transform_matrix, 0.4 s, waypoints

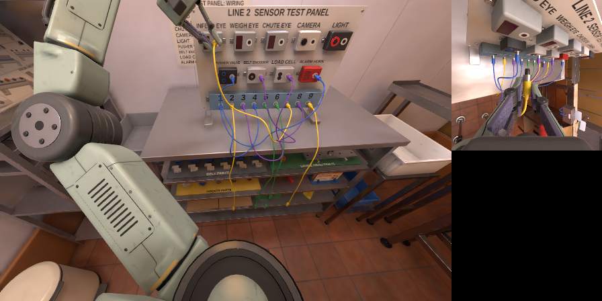R 742 138 1228, 38 -54 -75, 16 -76 63, 13. Base. Head 10 45. Camera 236 14 1313, 70 12 -71, 17 -99 0
matrix: 0.910 0.163 0.381 0.742 0.363 -0.756 -0.545 0.138 0.199 0.634 -0.747 1.228; gripper: 0.013
base: 0.000 0.000 0.000
head: 0.173 0.785

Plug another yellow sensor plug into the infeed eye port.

matrix: 0.897 0.190 0.400 0.764 0.398 -0.743 -0.538 0.138 0.194 0.642 -0.742 1.216; gripper: 0.000
head: 0.172 0.784
